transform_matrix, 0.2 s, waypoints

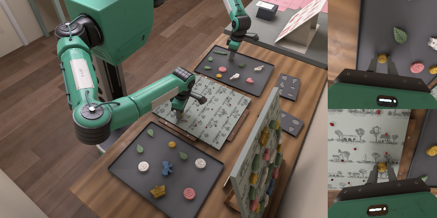R 485 -114 32, 0 0 -100, 22 -98 0, 26. L 500 405 18, 0 0 -100, 12 -99 0, 27. Base. Camera 779 -651 810, -37 52 -77, 82 58 0
right matrix: 0.976 0.220 0.002 0.485 0.220 -0.976 -0.002 -0.114 0.002 0.003 -1.000 0.032; gripper: 0.026
left matrix: 0.992 0.124 -0.002 0.500 0.124 -0.992 0.002 0.405 -0.002 -0.002 -1.000 0.018; gripper: 0.027
base: 0.000 0.000 0.000

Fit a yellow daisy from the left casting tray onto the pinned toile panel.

right matrix: 0.976 0.220 0.003 0.485 0.220 -0.976 -0.002 -0.113 0.002 0.002 -1.000 0.029; gripper: 0.000
left matrix: 0.992 0.126 -0.001 0.500 0.126 -0.992 0.002 0.405 -0.001 -0.002 -1.000 0.017; gripper: 0.000
